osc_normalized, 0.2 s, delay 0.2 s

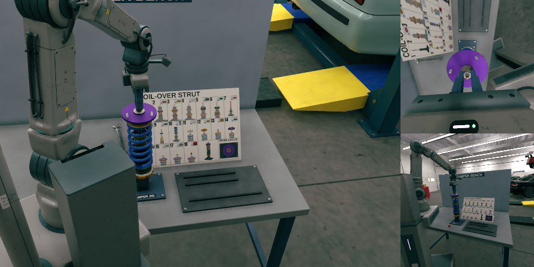R 230 -311 385, 0 0 -100, -94 35 0, 16. Base. Camera -647 177 1053, 60 -51 -62, -61 -79 6

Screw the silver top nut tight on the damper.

[0.000, 0.000, 0.000, 0.000, 0.000, -0.602, 1.00, 0.000, 0.000, 0.000]
